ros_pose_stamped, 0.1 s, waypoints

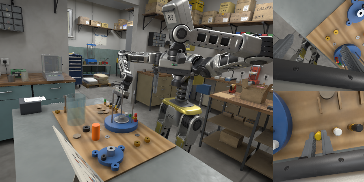R 412 -153 908, 34 7 -94, 18 -98 0, 14. L 400 350 1152, 0 0 -100, 71 -71 0, 110. Base. Camera 793 789 1301, -47 -84 -26, -88 46 9
right_pose: {position: {x: 0.4124, y: -0.1526, z: 0.9081}, orientation: {x: -0.981, y: -0.089, z: -0.173, w: 0.017}}
right_gripper: {position: 0.0143}
left_pose: {position: {x: 0.4004, y: 0.3504, z: 1.1516}, orientation: {x: 0.924, y: 0.382, z: -0.001, w: 0.001}}
left_gripper: {position: 0.1100}
base: {forward: 0.0000, left: 0.0000, turn_left: 0.000}

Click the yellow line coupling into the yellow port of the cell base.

right_pose: {position: {x: 0.4123, y: -0.1515, z: 0.9205}, orientation: {x: -0.981, y: -0.091, z: -0.173, w: 0.015}}
right_gripper: {position: 0.0003}
left_pose: {position: {x: 0.3993, y: 0.3509, z: 1.1515}, orientation: {x: 0.924, y: 0.382, z: -0.001, w: 0.002}}
base: {forward: 0.0000, left: -0.0001, turn_left: 0.000}
